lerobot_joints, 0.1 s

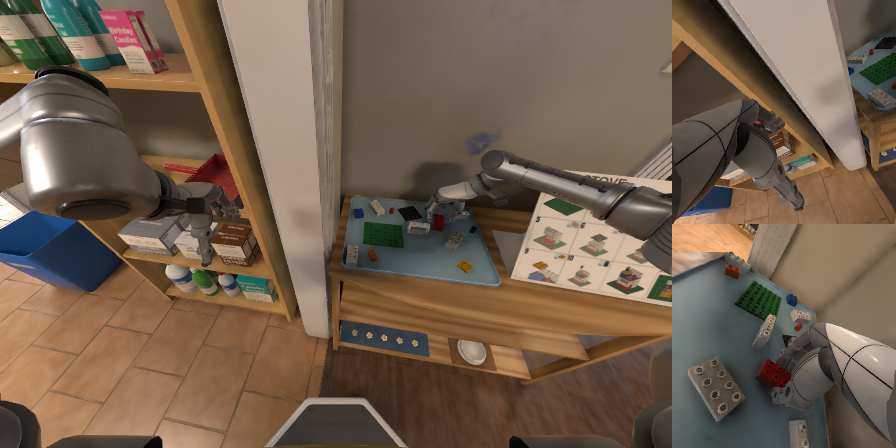R joints 60 66 -64 83 115 -56 -53, 682 -351 28, 0 0 -100, 34 94 0, 32, tips 15 26 134, 26 75 135, 7 74 136, -11 43 72. L joints 59 75 -28 140 -106 98 -108, 432 224 230, 0 0 -100, -100 0 0, 104, tips 9 10 133, 25 -112 135, 6 -113 135, -11 -113 131. Torso joints 617. Base. Camera 136 0 558, 70 0 -71, 0 -100 0
{"right_j1.pos": 60.1, "right_j2.pos": 66.3, "right_j3.pos": -64.3, "right_j4.pos": 82.6, "right_j5.pos": 115.3, "right_j6.pos": -55.7, "right_j7.pos": -53.3, "right_grip.pos": 31, "right_thumb_x.pos": 14.6, "right_thumb_y.pos": 26.2, "right_thumb_z.pos": 133.8, "right_index_x.pos": 25.7, "right_index_y.pos": 74.6, "right_index_z.pos": 135.4, "right_middle_x.pos": 6.6, "right_middle_y.pos": 74.0, "right_middle_z.pos": 135.6, "right_ring_x.pos": -11.0, "right_ring_y.pos": 43.4, "right_ring_z.pos": 71.6, "left_j1.pos": 59.0, "left_j2.pos": 74.8, "left_j3.pos": -28.3, "left_j4.pos": 140.3, "left_j5.pos": -106.3, "left_j6.pos": 98.2, "left_j7.pos": -107.9, "left_grip.pos": 100, "left_thumb_x.pos": 8.8, "left_thumb_y.pos": 10.0, "left_thumb_z.pos": 133.1, "left_index_x.pos": 24.9, "left_index_y.pos": -112.4, "left_index_z.pos": 134.9, "left_middle_x.pos": 6.5, "left_middle_y.pos": -112.6, "left_middle_z.pos": 135.3, "left_ring_x.pos": -11.4, "left_ring_y.pos": -113.2, "left_ring_z.pos": 131.3, "t1.pos": 617.3, "forward.pos": 0.0, "left.pos": 0.0, "turn_left.pos": 0.0}

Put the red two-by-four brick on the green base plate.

{"right_j1.pos": 60.1, "right_j2.pos": 66.3, "right_j3.pos": -64.3, "right_j4.pos": 82.6, "right_j5.pos": 115.3, "right_j6.pos": -55.7, "right_j7.pos": -53.3, "right_grip.pos": 24, "right_thumb_x.pos": 14.6, "right_thumb_y.pos": 29.2, "right_thumb_z.pos": 134.8, "right_index_x.pos": 25.7, "right_index_y.pos": 69.6, "right_index_z.pos": 135.4, "right_middle_x.pos": 6.6, "right_middle_y.pos": 68.0, "right_middle_z.pos": 135.6, "right_ring_x.pos": -11.0, "right_ring_y.pos": 43.3, "right_ring_z.pos": 71.7, "left_j1.pos": 59.0, "left_j2.pos": 74.8, "left_j3.pos": -28.3, "left_j4.pos": 140.3, "left_j5.pos": -106.3, "left_j6.pos": 98.2, "left_j7.pos": -107.9, "left_grip.pos": 100, "left_thumb_x.pos": 8.8, "left_thumb_y.pos": 10.0, "left_thumb_z.pos": 133.1, "left_index_x.pos": 24.9, "left_index_y.pos": -112.4, "left_index_z.pos": 134.9, "left_middle_x.pos": 6.5, "left_middle_y.pos": -112.6, "left_middle_z.pos": 135.3, "left_ring_x.pos": -11.4, "left_ring_y.pos": -113.2, "left_ring_z.pos": 131.3, "t1.pos": 617.3, "forward.pos": 0.0, "left.pos": 0.0, "turn_left.pos": 0.0}
